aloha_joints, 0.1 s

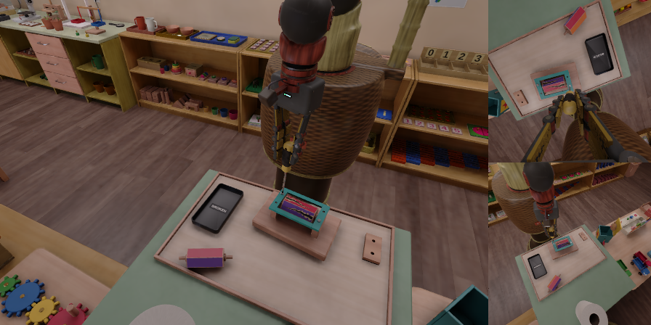R joints -5 -4 42 119 0 23 -158, 383 32 931, -1 0 -100, -29 -96 0, 24. Torso joints 272. Camera 853 170 1312, -67 -36 -65, -47 88 0
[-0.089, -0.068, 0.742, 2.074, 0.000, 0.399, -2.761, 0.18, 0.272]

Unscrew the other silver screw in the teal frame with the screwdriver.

[-0.088, -0.085, 0.733, 2.085, 0.007, 0.406, -2.742, 0.11, 0.272]
